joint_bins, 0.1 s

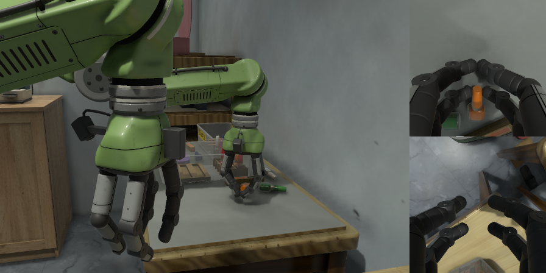R joints -24 -40 85 62 128 137 72, 389 -58 134, -1 0 -100, 17 99 0, 24, tips 18 -20 147, 18 20 147, -18 20 146, -18 -20 146. L joints 21 -15 63 48 42 -119 14, 466 333 43, 0 -4 -100, -100 10 0, 0, tips 18 6 146, 18 -8 146, -18 -13 147, -18 13 147. Torso joints 696. Base. Camera 533 -370 337, -21 95 -23, 97 22 1

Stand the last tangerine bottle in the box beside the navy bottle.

128 128 128 128 128 128 128 49 128 128 128 128 128 128 128 128 128 128 128 128 121 123 129 135 114 131 132 0 128 128 128 128 128 128 128 128 128 128 128 128 128 128 128 128
